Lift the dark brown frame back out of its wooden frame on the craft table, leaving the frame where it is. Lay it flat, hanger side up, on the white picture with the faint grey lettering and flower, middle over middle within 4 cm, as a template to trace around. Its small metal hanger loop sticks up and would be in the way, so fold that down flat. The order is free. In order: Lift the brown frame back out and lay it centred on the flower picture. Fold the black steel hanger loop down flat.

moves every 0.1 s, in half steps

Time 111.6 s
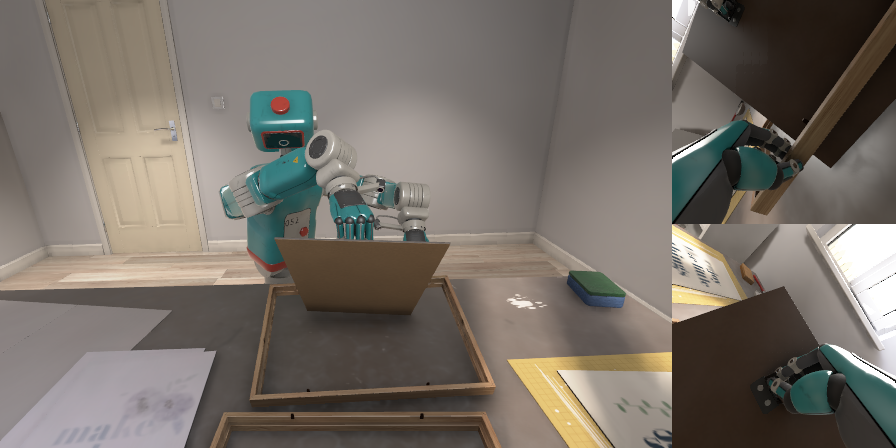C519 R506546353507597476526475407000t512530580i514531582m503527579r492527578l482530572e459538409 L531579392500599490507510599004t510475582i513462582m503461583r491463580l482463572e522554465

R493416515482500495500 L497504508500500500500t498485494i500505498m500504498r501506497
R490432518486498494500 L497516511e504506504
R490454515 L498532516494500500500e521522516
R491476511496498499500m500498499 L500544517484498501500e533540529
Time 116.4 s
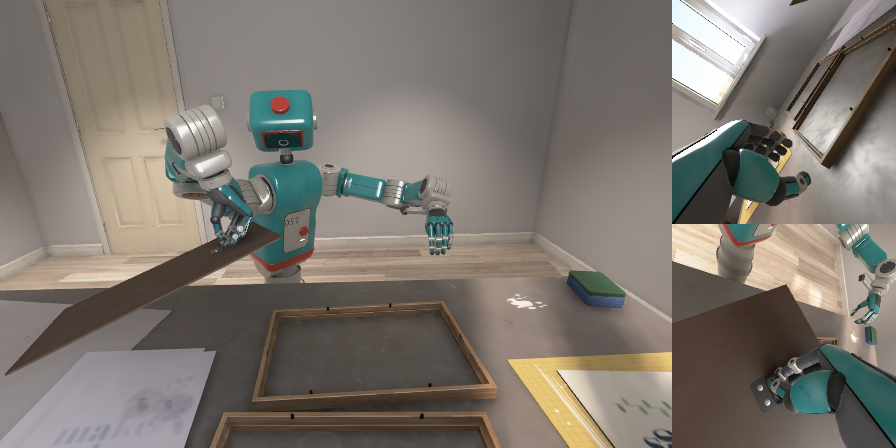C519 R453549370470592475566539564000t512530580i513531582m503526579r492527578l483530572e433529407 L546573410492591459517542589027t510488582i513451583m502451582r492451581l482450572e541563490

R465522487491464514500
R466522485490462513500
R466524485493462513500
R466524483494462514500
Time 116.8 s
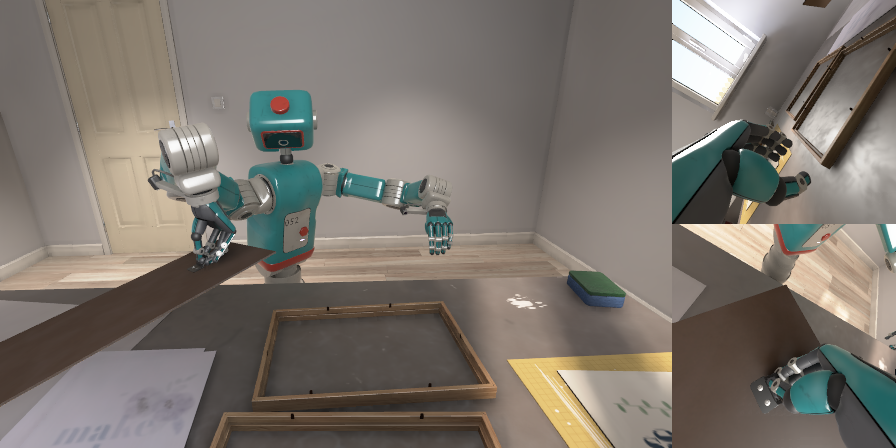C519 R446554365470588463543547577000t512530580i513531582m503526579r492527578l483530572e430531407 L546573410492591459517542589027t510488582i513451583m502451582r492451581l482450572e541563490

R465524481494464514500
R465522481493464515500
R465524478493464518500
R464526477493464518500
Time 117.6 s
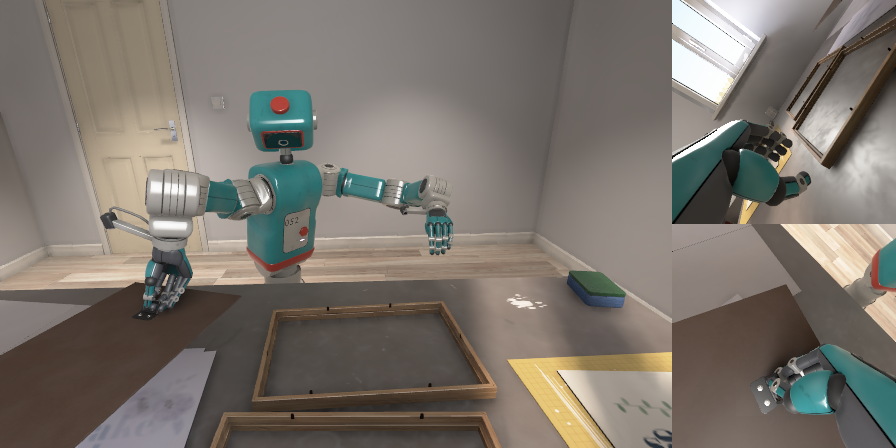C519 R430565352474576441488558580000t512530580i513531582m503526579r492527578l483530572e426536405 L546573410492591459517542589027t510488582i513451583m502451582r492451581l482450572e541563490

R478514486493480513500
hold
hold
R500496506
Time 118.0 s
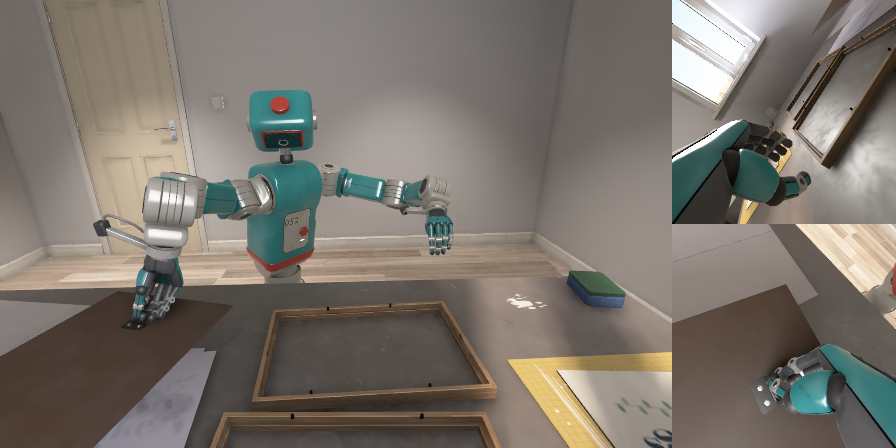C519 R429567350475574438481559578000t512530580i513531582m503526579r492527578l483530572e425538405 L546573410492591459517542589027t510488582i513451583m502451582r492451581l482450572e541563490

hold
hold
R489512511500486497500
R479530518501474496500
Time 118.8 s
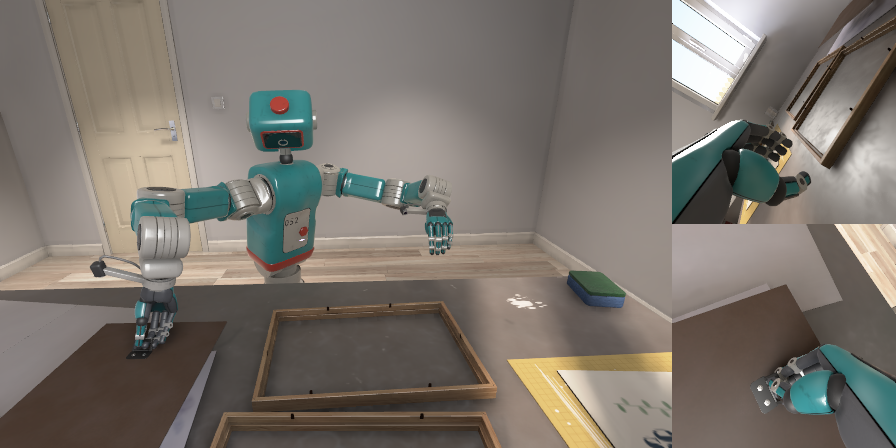C519 R425583353490578438468556576000t512530580i513531582m503526579r492527578l483530572e413544407 L546573410492591459517542589027t510488582i513451583m502451582r492451581l482450572e541563490

R499562504506500500500
R499550504503500500500e513520490
R500534506503500500500e511516492
R499522504e510512493
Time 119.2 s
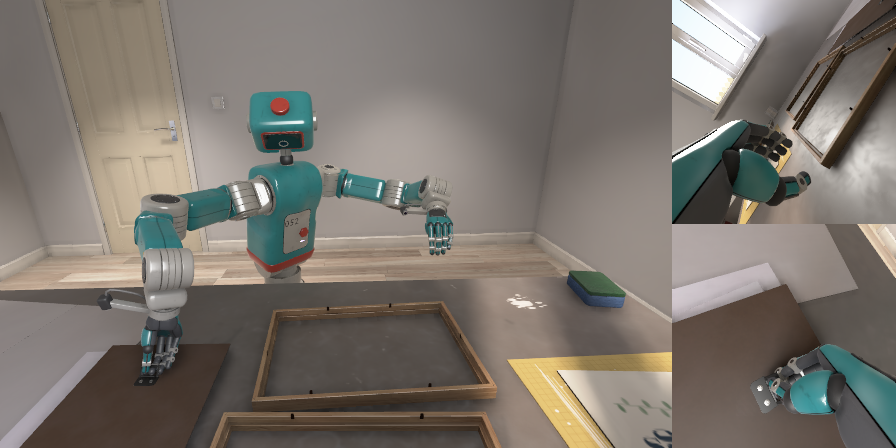C519 R425593353490580441468554578000t512530580i513531582m503526579r492527578l483530572e414549406 L546572410492591459517542589027t510488582i513451583m502451582r492451581l482450572e541563490

R499508504
hold
hold
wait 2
R501498504t498514493i499489495m500499499r502497498
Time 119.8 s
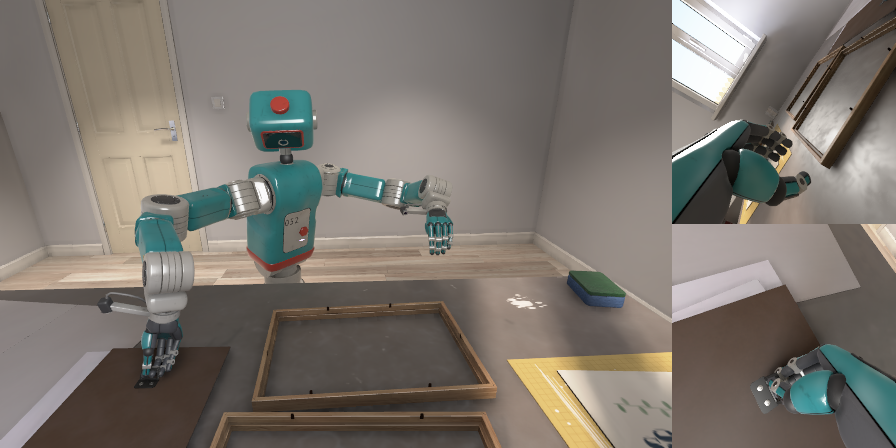C519 R425594353490580441468554578000t512530580i513531582m503527579r492527579l483530572e415549406 L546573410492591459517542589027t510488582i513451583m502451582r492451581l482450572e541563490

R503496503t500499500i500499500m500501500r500500501
R501492501500502497500t500498500i500502500m500502500r499502500l499503501
R501492501t499496500i500505500m499504500r498504499
R500492503500506494500t498490500i500514500m498515501r498512499l500509501
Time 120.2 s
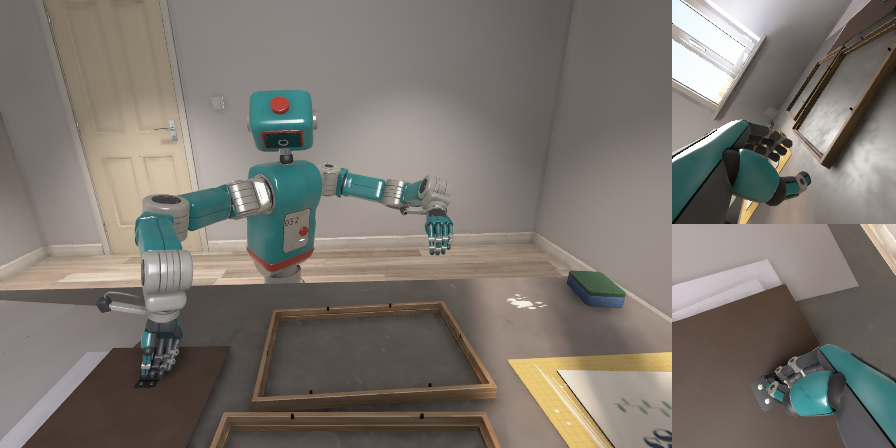C519 R425593353490580441469554578000t513527581i514533582m503528580r492529579l482532573e415549406 L546573410492591459517542589027t510488582i513451583m502451582r492451581l482450572e541563490

R501490504500512489500t498486501i500515499m499516501r499516501l500515500
R500490503502516484500t498491502i500511500m499516502r499513502l500514499
R500492503505518482500m501517502r501509501
R500494503503520480500i500501501m501514502r501506501l500503498
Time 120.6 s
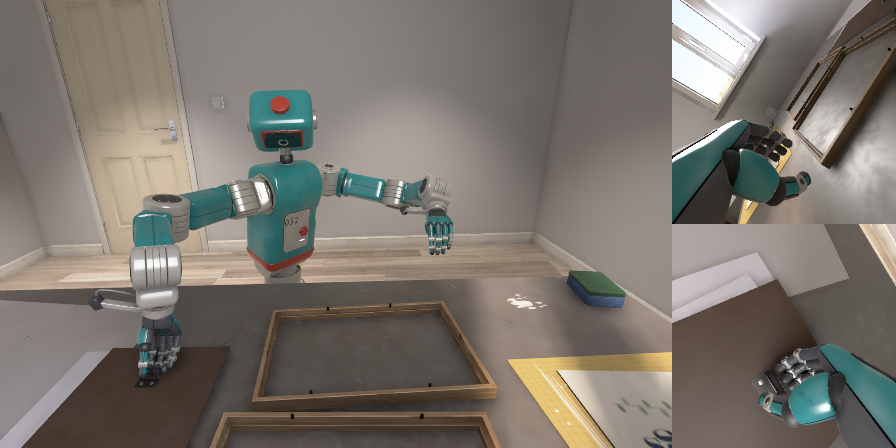C519 R425591352492582443483555582022t510515582i514548582m502545581r490545580l482546573e416549405 L546573410492591459517542589027t510488582i513451583m502451582r492451581l482450572e541563490

R500494503503520480500i500499501m502511502r501503500l500503499
R500494503503520480500r501500500
R501494504503518483500
R501492507502512490500m500503502
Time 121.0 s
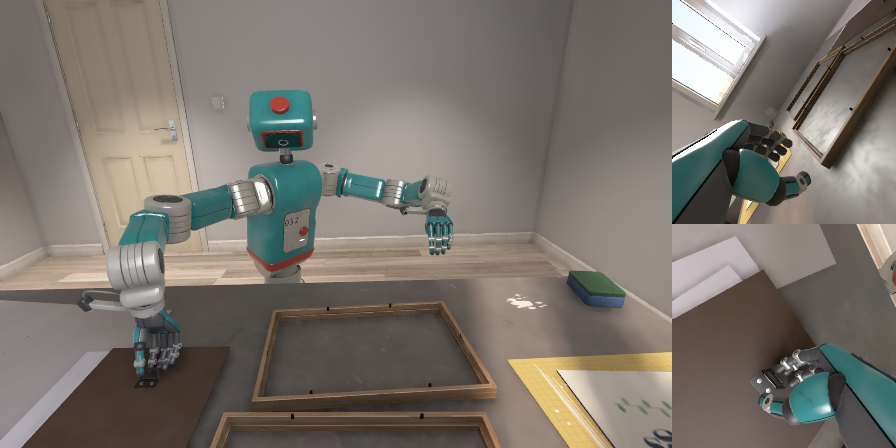C519 R425590352496584446502554584026t510515582i514547583m504554582r492547580l482549572e417549405 L546573410492591459517542589027t510488582i513451583m502451582r492451581l482450572e541563490

R500490511m500500501
R500486514m499495501
R500482514m499493500
R500478511m499494499
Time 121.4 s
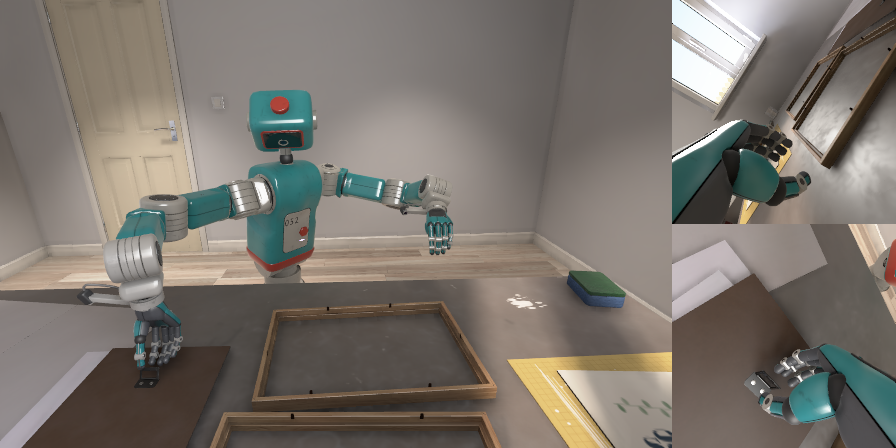C519 R426589354496584446505554584025t510515582i514547583m503552584r492547580l482549572e414548406 L546573410492591459517542589027t510488582i513451583m502451582r492451581l482450572e541563490

R498474507m500496499
R499482504
hold
hold
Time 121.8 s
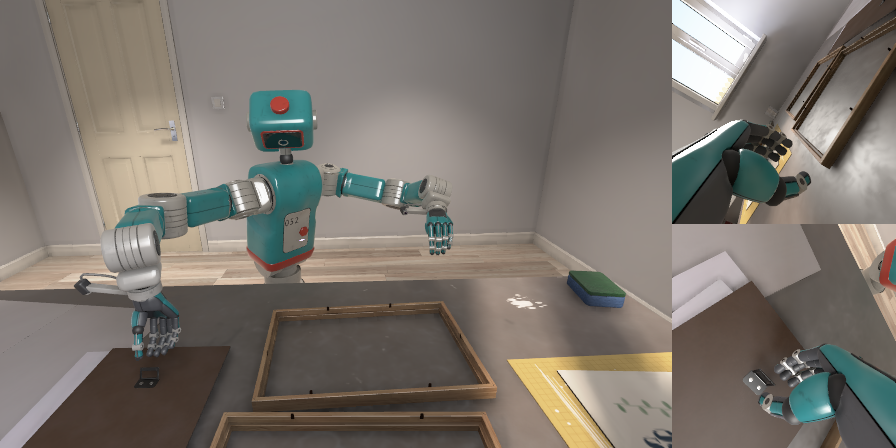C519 R425585354496584446505554584022t510515582i514547583m503547583r492547580l482549572e414547406 L546573410492591459517542589027t510488582i513451583m502451582r492451581l482450572e541563490

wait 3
R501498504
hold
hold
R500498506
hold
hold
R500496483494500500500
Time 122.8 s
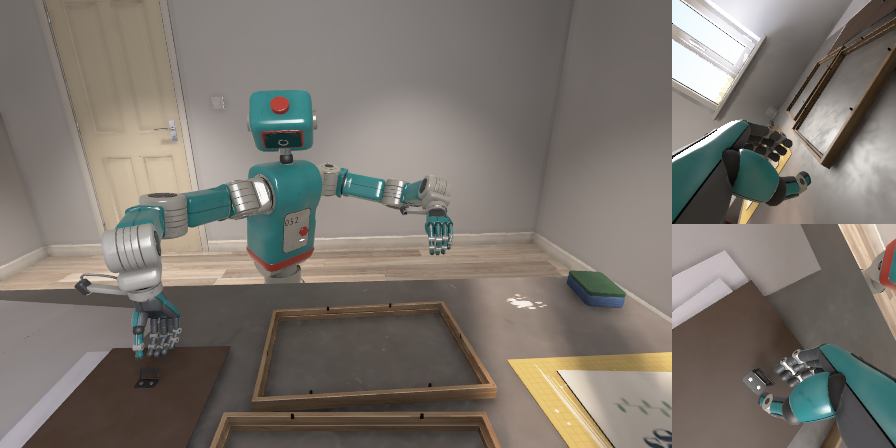C519 R426585354496584446505554584022t510515582i514547583m503547583r492547580l482549572e414547406 L546573410492591459517542589027t510488582i513451583m502451582r492451581l482450572e541563490

R501496463489500500500
R502504467489500500500
R500512486492500500500
R500514503499500499500
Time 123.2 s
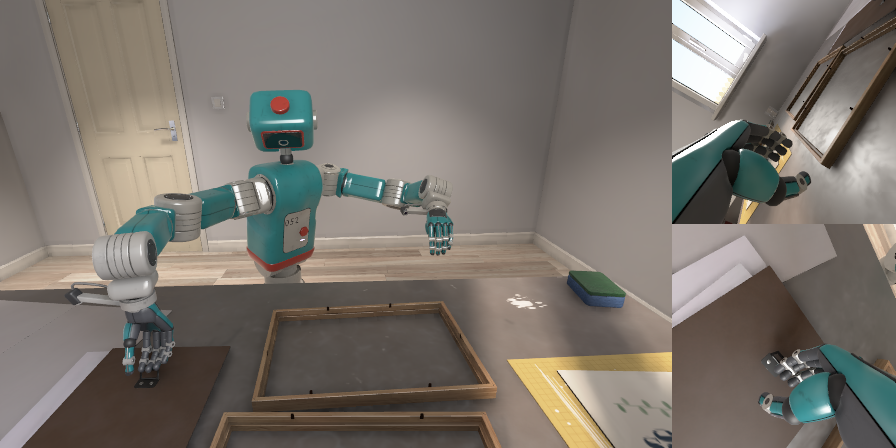C519 R426586347496581441505559580022t510515582i514547583m503547583r492547580l482549572e422548403 L546573410492591459517542589027t510488582i513451583m502451582r492451581l482450572e541563490

R498514516506500500500
R500514523508500500500
R500514525508500500500
R500512523506500500500
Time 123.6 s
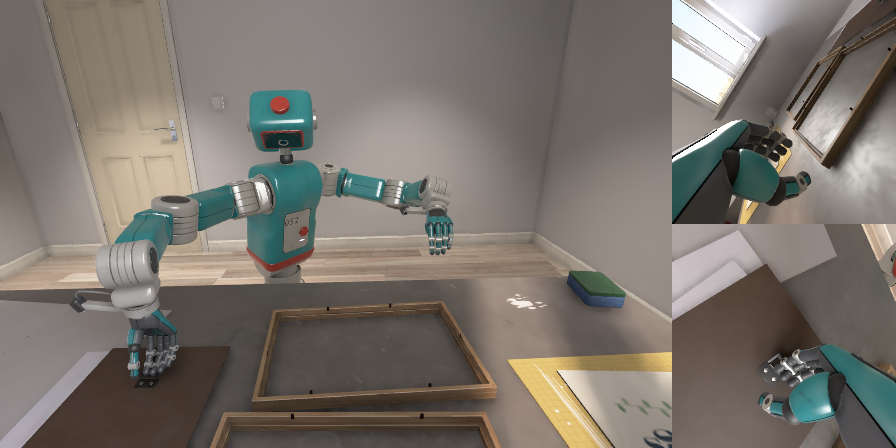C519 R426589350496583445505555583022t510515582i514547583m503547583r492547580l482549572e420549404 L546573410492591459517542589027t510488582i513451583m502451582r492451581l482450572e541563490

R500510517
R500506511
R500500508
hold
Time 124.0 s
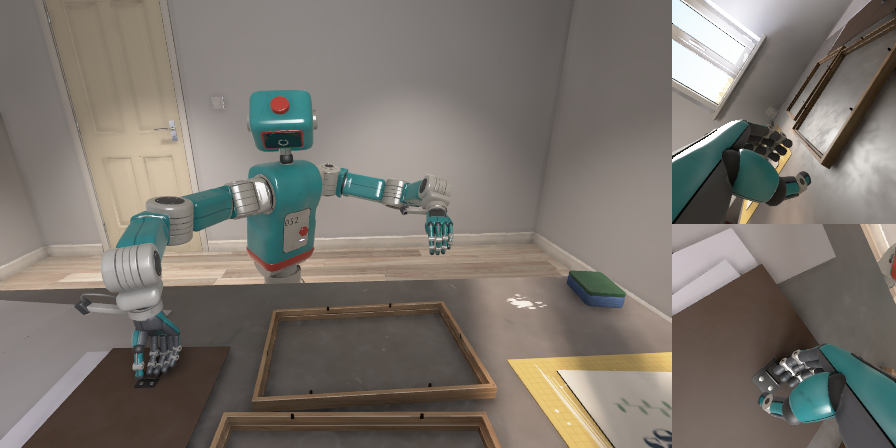C519 R426591351496584446505554584020t510515582i514545583m503545582r492547580l482549572e418549405 L546573410492591459517542589027t510488582i513451583m502451582r492451581l482450572e541563490

hold
R501482507i501502500m499502501
R501460510494500500500t500495500i501507500m499507501r500505500l500504500
R501436516489500500500t500493500i500508500m500508500r500507500l500506500
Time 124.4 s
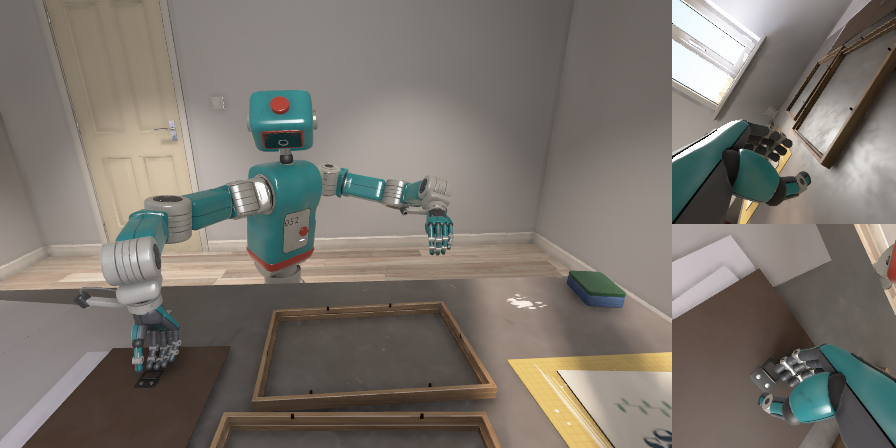C519 R426587352496583445505555583024t510514583i514548583m502548583r492548580l482550572e416548405 L546573410492591459517542589027t510488582i513451583m502451582r492451581l482450572e541563490

R500422520484500501500i500505500
R500420523482500501500m500502500
R498428524482500501500
R500446520486500500500
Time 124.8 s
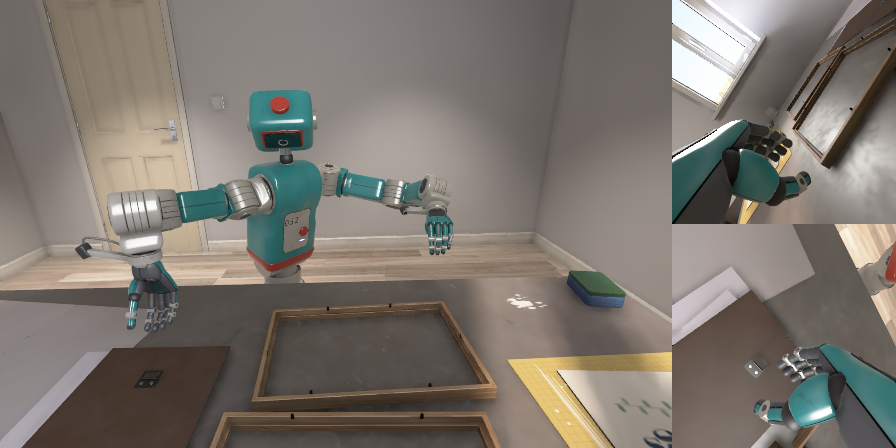C519 R426572355496576435505565576035t510508582i514553583m502554583r492554580l482555572e409546409 L546573410492591459517542589027t510488582i513451583m502451582r492451581l482450572e541563490

R500466514492500500500
R500484508
R499494504499500501500
R500498503
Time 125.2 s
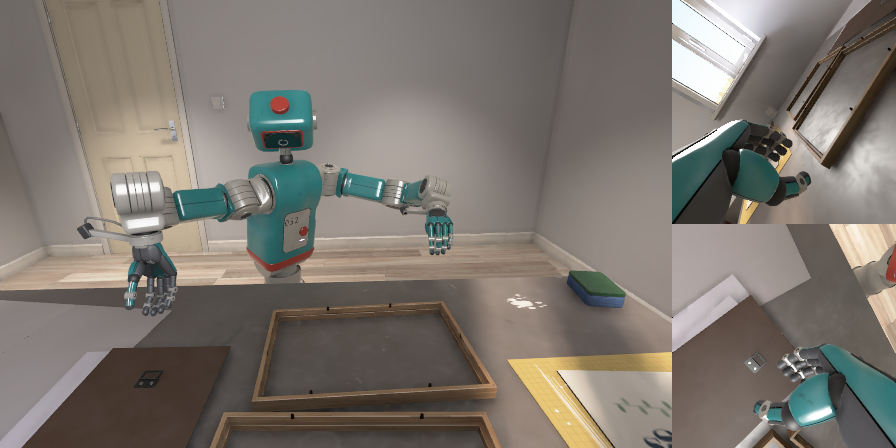C519 R426567357496573432504568573035t510508582i514553583m502554583r492554580l482555572e408546410 L546573410492591459517542589027t510488582i513451583m502451582r492451581l482450572e541563490

hold
hold
hold
hold
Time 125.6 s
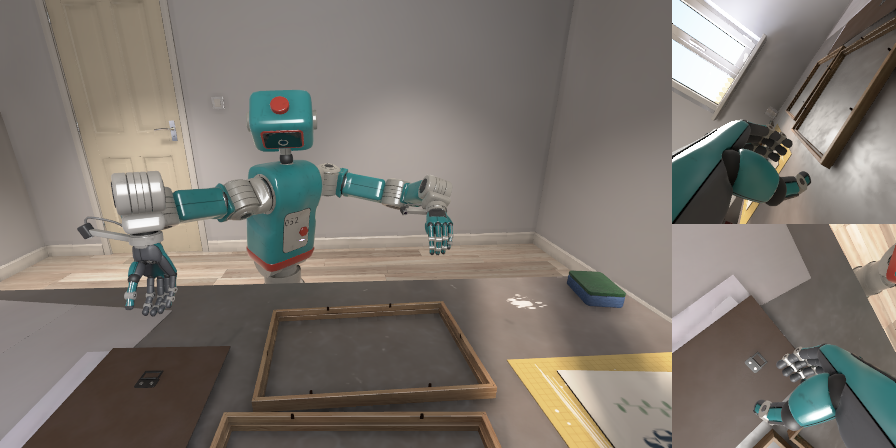C519 R426567356496573432504568573035t510508582i514553583m502554583r492554580l482555572e408546410 L546573410492591459517542589027t510488582i513451583m502451582r492451581l482450572e541563490

hold
hold
hold
hold
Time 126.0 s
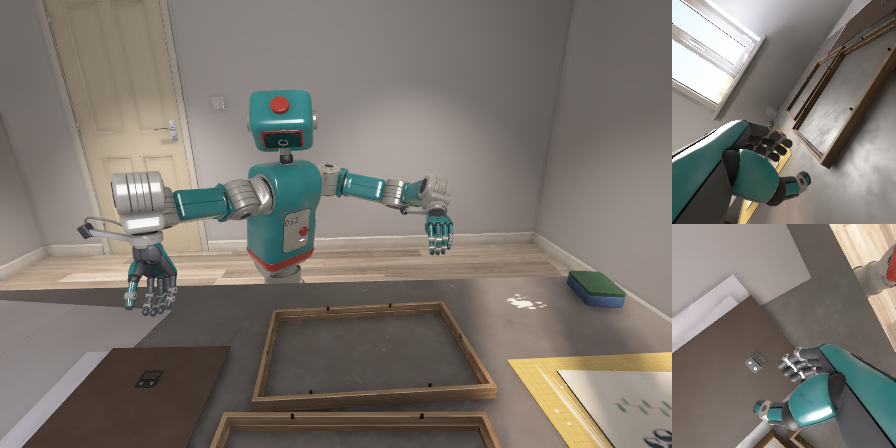C519 R426567356496573432504568573035t510508582i514553583m502554583r492554580l482555572e408546410 L546573410492591459517542589027t510488582i513451583m502451582r492451581l482450572e541563490

done
